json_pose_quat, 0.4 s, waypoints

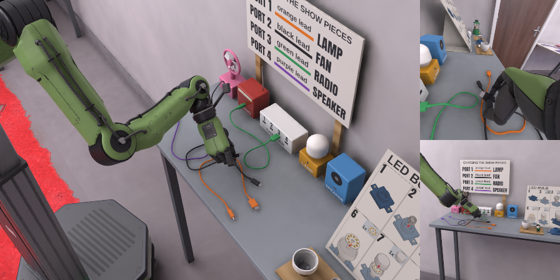R 328 -535 36, 26 -30 -92, -71 -71 3, 5, tips 18 32 107, 18 59 107, 7 45 63, -10 42 56. Base. Camera -346 -1154 1127, 47 49 -74, 66 -75 -8
{"arm": {"position": [0.328, -0.535, 0.036], "rotation": [0.091, 0.906, -0.373, 0.178], "gripper": 0.005, "thumb": [0.018, 0.032, 0.107], "index": [0.018, 0.059, 0.107], "middle": [0.007, 0.045, 0.063], "ring": [-0.010, 0.042, 0.056]}, "base": [0.000, 0.000, 0.000]}

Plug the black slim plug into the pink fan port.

{"arm": {"position": [0.283, -0.540, 0.008], "rotation": [0.127, 0.845, -0.479, 0.202], "gripper": 0.000, "thumb": [0.018, 0.037, 0.103], "index": [0.019, 0.053, 0.104], "ring": [-0.010, 0.041, 0.057]}}
